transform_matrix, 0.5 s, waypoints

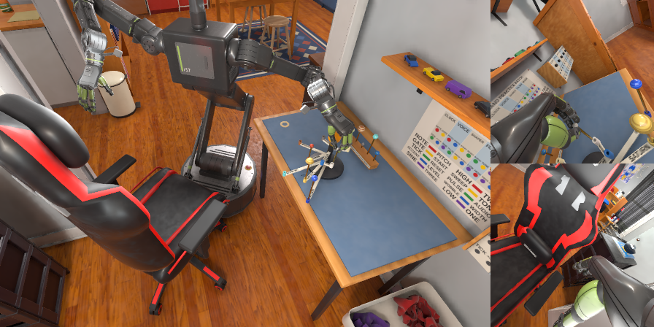R 379 -289 989, 0 0 -100, 100 0 0, 96, tips 15 -12 123, 21 106 124, 4 106 125, -13 107 122, -28 104 102. L 285 645 910, 12 18 -98, -51 -83 -22, 4, tips 15 -37 124, 24 -57 125, 6 -55 125, -10 -42 59, -22 -40 53. Base. Camera 1065 530 1604, -64 -21 -74, -30 95 -1
right matrix: 0.000 1.000 0.002 0.379 1.000 0.000 0.001 -0.289 0.001 0.002 -1.000 0.989; gripper: 0.096; thumb: 0.015 -0.012 0.123; index: 0.021 0.106 0.124; middle: 0.004 0.106 0.125; ring: -0.013 0.107 0.122; little: -0.028 0.104 0.102
left matrix: 0.853 -0.508 0.117 0.285 -0.522 -0.834 0.181 0.645 0.005 -0.215 -0.977 0.910; gripper: 0.004; thumb: 0.015 -0.037 0.124; index: 0.024 -0.057 0.125; middle: 0.006 -0.055 0.125; ring: -0.010 -0.042 0.059; little: -0.022 -0.040 0.053
base: 0.000 0.000 0.000

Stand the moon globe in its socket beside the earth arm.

left matrix: 0.853 -0.507 0.122 0.285 -0.522 -0.830 0.198 0.642 0.001 -0.232 -0.973 0.908; gripper: 0.000; thumb: 0.015 -0.042 0.123; index: 0.023 -0.055 0.124; middle: 0.006 -0.052 0.124; ring: -0.011 -0.042 0.059; little: -0.021 -0.041 0.053
base: 0.000 0.000 0.001
